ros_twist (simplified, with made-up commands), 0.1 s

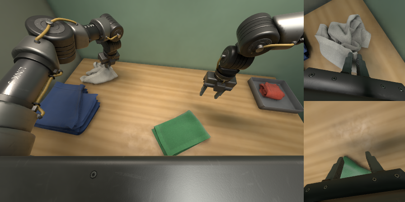R 441 -282 982, 0 0 -100, -26 -97 0, 60. L 712 290 938, 26 43 -86, 65 -74 -18, 13. Base. Head 0 57. Camera 120 0 1423, 54 0 -84, 0 -100 0

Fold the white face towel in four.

right_twist: {linear: {x: 0.000, y: 0.000, z: 0.000}, angular: {x: 0.00, y: 0.00, z: 0.00}}
right_gripper: {position: 0.060}
left_twist: {linear: {x: -0.044, y: -0.021, z: 0.086}, angular: {x: -0.18, y: -0.01, z: 0.02}}
left_gripper: {position: 0.008}
cmd_vel: {linear: {x: 0.000, y: 0.000}, angular: {z: 0.00}}
head: {pan: 0.00, tilt: 0.00}
